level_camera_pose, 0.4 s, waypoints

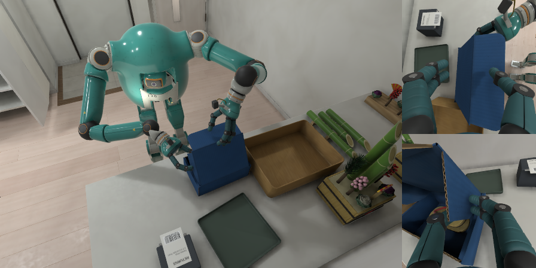R -33 778 496, 74 30 -60, -66 20 -72, 0, tips 0 -9 146, 12 8 146, -12 9 146. L 62 640 543, -39 85 -36, -42 18 89, 75, tips 0 47 145, 12 -46 147, -12 -46 146. Base. Camera 897, 1 76 65, 100 -1 0
R492695374574530440434520428000t500500500i500500500m500500500 L515660386461585464458518589075t500500500i500500500m500500500 B500500500

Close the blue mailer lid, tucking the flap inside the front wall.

R492695374574530441434521428001t500512494i500499500m500494499 L517664388461585464457518589076i500499500
